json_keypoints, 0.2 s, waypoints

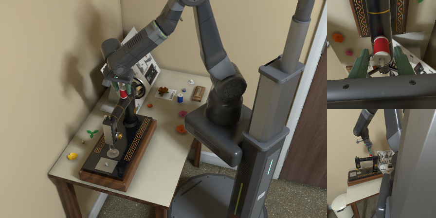R 352 306 303, 14 -20 -97, 84 55 0, 42. Base. Camera -649 907 1231, 58 -47 -67, -63 -77 0
{"arm": {"points": [336.2, 330.2, 419.2, 326.5, 289.0, 302.7, 378.3, 323.0, 302.9]}, "base": [0.0, 0.0, 0.000]}

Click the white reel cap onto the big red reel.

{"arm": {"points": [336.1, 329.2, 439.6, 326.4, 287.9, 323.2, 378.2, 321.9, 323.3]}}
